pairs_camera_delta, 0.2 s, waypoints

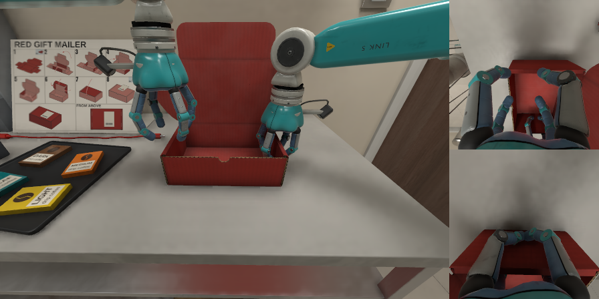R 120 12 412, 0 85 53, -70 37 -60, 12, tips 0 -6 120, 6 0 119, 0 20 119, -19 0 119. L -104 -41 329, -1 85 52, -70 -38 61, 60, tips 0 37 123, 37 0 123, 0 -37 124, -36 0 123. Base. Head 0 32. Camera 1055, 0 -85 -52

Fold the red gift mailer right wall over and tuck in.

R: position x=+1 y=+9 z=+5 rotation rx=-0.4 ry=+0.9 rz=+0.4 grip=+13 thumb thumb_x=+0 thumb_y=-12 thumb_z=+1 index index_x=+10 index_y=+0 index_z=+1 middle middle_x=+0 middle_y=+9 middle_z=+2 ring ring_x=-9 ring_y=+0 ring_z=+2 | L: position x=+0 y=+0 z=+1 rotation rx=-0.3 ry=+0.2 rz=+0.0 grip=-1 index index_x=+0 index_y=+0 index_z=+0 middle middle_x=+0 middle_y=+0 middle_z=+0 ring ring_x=-1 ring_y=+0 ring_z=+1
